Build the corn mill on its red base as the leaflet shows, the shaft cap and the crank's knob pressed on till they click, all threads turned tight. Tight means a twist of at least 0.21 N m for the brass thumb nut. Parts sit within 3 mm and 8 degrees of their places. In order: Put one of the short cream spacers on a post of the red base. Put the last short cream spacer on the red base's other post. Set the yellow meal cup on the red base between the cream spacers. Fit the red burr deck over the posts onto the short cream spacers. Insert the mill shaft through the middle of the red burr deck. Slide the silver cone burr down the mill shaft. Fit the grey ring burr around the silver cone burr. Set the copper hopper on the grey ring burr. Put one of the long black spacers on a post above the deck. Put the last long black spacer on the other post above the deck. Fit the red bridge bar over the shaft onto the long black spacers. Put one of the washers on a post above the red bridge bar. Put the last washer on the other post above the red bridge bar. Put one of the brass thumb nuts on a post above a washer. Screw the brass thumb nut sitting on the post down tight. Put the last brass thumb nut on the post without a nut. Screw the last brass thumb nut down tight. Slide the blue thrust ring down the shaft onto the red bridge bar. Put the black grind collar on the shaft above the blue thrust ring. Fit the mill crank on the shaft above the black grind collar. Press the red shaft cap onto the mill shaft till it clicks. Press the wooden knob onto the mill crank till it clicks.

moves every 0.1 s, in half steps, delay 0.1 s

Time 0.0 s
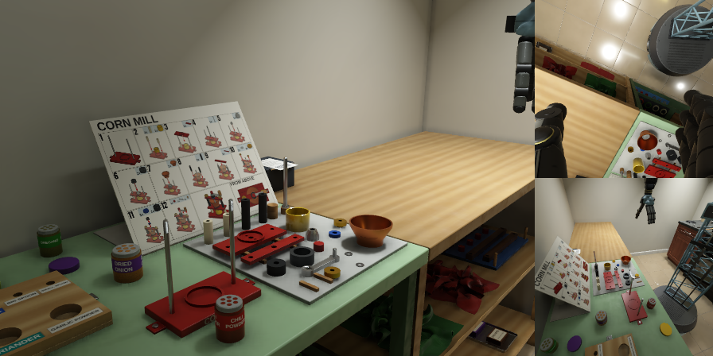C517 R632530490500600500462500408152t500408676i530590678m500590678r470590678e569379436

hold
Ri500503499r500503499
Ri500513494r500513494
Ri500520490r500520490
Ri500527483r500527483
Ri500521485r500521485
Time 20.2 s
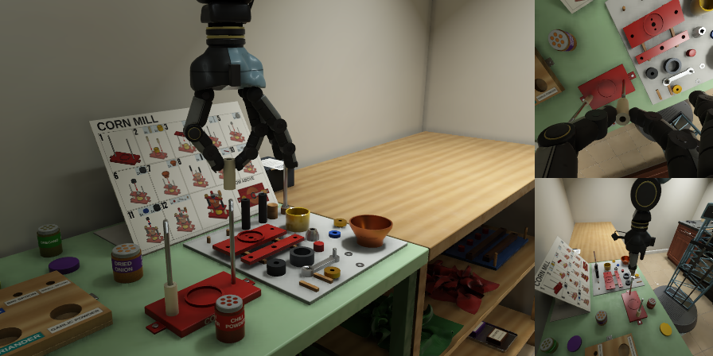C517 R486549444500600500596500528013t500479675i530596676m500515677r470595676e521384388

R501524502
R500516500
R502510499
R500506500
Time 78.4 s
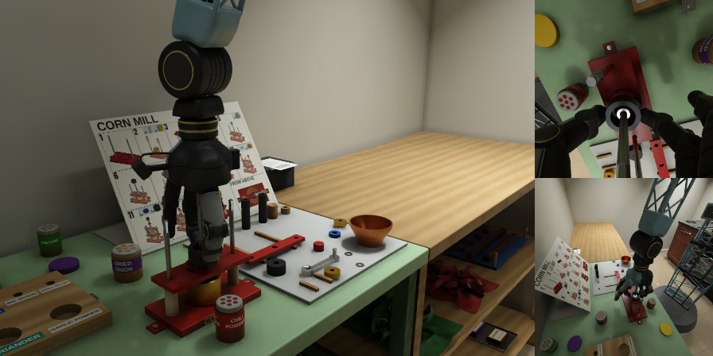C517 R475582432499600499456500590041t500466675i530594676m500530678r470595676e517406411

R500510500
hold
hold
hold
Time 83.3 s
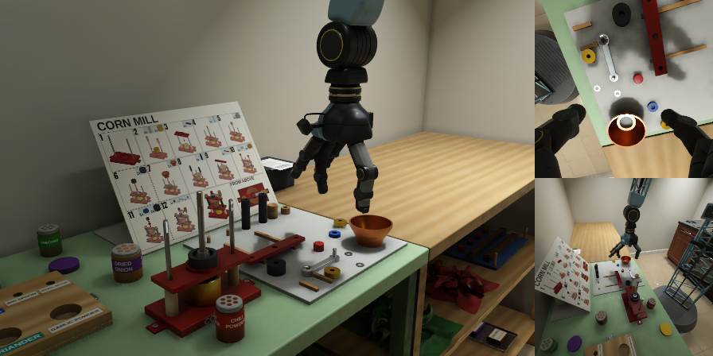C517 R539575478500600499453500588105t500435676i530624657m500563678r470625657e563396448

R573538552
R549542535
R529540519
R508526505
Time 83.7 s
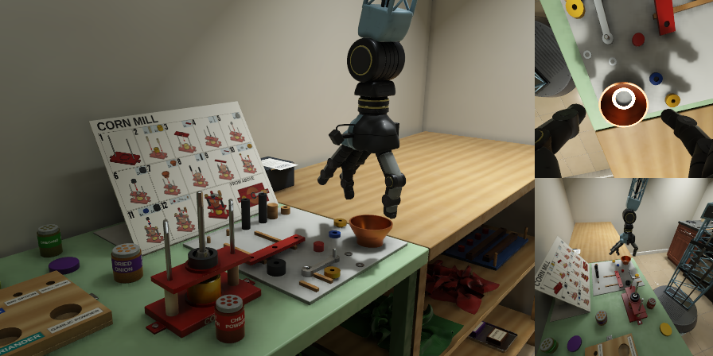C517 R554582489500600500453500588105t500435676i530624657m500563678r470625657e574403457

hold
R500498500
hold
hold
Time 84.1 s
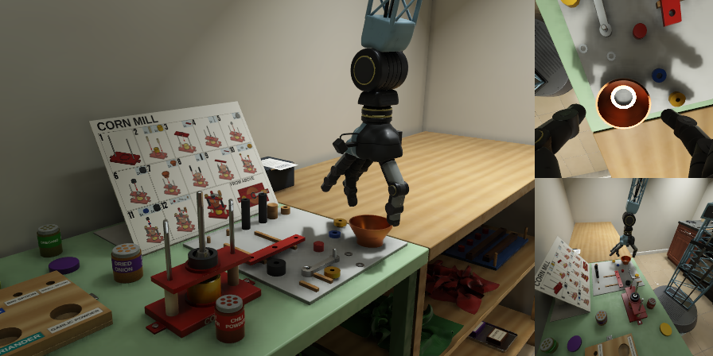C517 R555585489500600500453500588105t500435676i530624657m500563678r470625657e574406459

R498518501
R499536498500498500500
R499544498
R500536500
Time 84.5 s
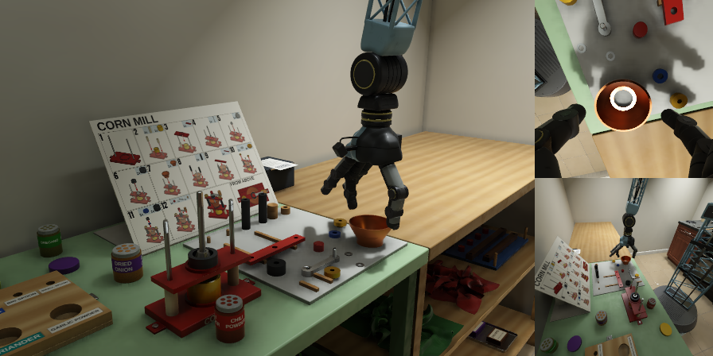C517 R555589489500600500453500588105t500435676i530624657m500563678r470625657e573409460

R500520500
hold
hold
hold
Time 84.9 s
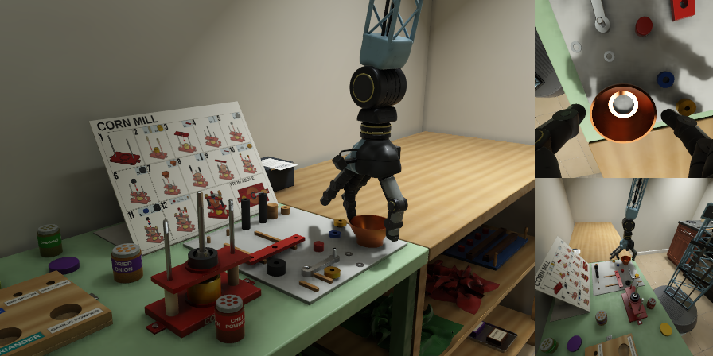C517 R555594489500600500453500588105t500435676i530624657m500563678r470625657e572414461

Rt500506500m500498500
Rt500509500m500495500
R500500500t500507500
Rt500502500m500495500
Rm500495500
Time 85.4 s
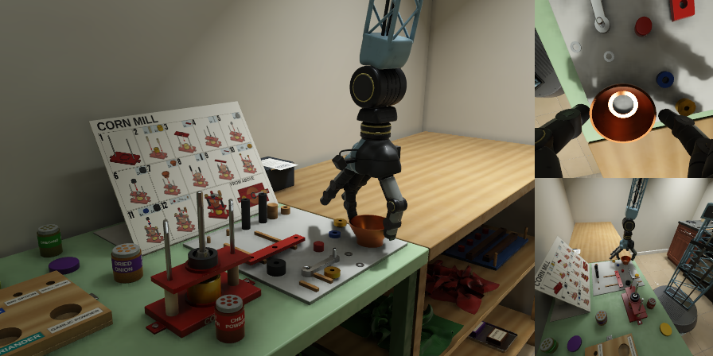C517 R555594489500600500453500588094t500442676i530624657m500559678r470625657e572413461

Rm500495500
Rt500502500m500495500
Rt500503500m500495500
Rt500504500m500495500
Rt500499500m500499500
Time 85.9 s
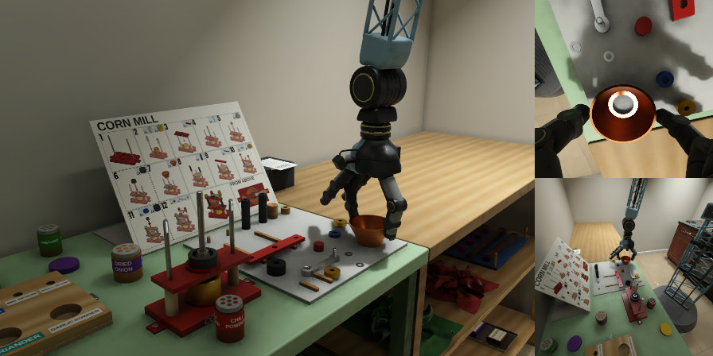C517 R555594489500600500453500588087t500442676i530624657m500553678r470625657e572413461

Rt500505500i500498502m500491499r500499501
Rt500511500i500493506m500482498r500495504
R500496500t500515499m500476497r500491507
R499480498t500515499i500492506m500478497
R494460496t500518499i500492506m500476497r500492506
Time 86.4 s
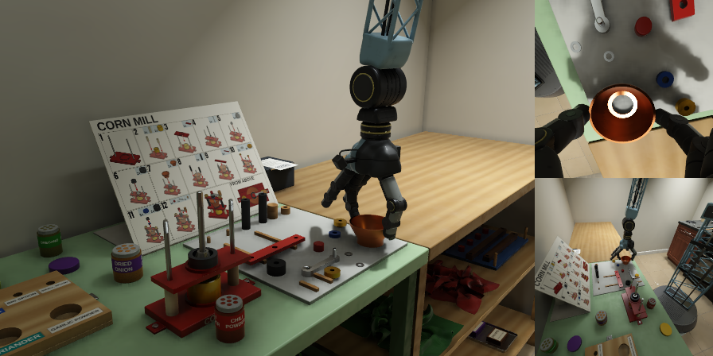C517 R555593489500600500453500588084t500443676i530618662m500550678r470618663e572413461

R474446482i500492506r500492505
R453442464500502500500t500517499i500492505r500492505
R430442449i500492505r500492505
R421444442i500492505r500492505
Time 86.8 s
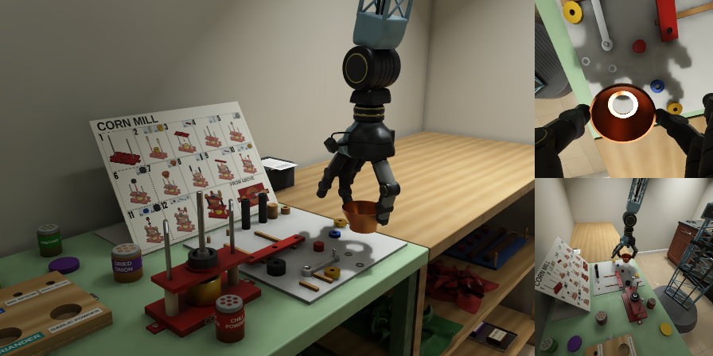C517 R549583485500600500453500588084t500444676i530608670m500551678r470608669e570405456

R417446437i500492505r500492505
R417448437i500494503r500491504
R415448438
R416446440r500495502
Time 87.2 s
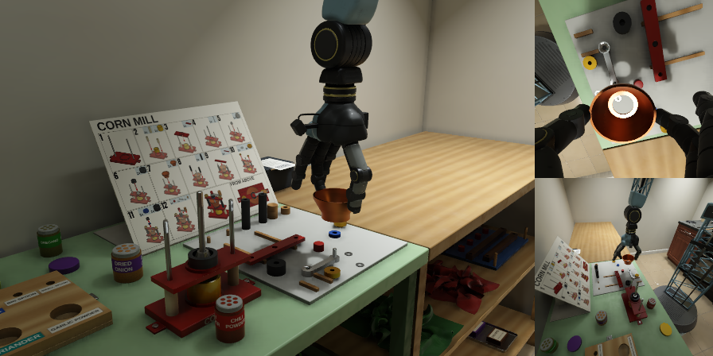C517 R532572473500600500454499589084t500444676i530599675m500551678r470598675e558395444

R416446440500502500500i500497501
R416448440
R415448438i500497501
R417448437
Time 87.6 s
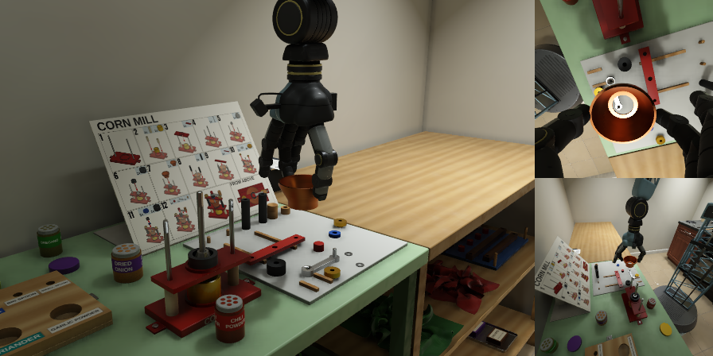C517 R515562461500600501454499589084t500444676i530596676m500551678r470595676e549387430

R418446439498502501500
R418448439
R416450440
R413452438
